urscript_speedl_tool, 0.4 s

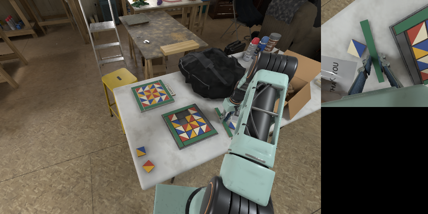R 417 770 537, 0 100 0, -99 0 -16, 24. Base. Camera 799, 0 77 64, 100 0 0

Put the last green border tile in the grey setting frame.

speedl(in_tool([-0.010, 0.019, -0.059, 0.00, 0.00, -0.04]), a=5)
rq_move(220)
set_base([0.000, 0.000, 0.000])
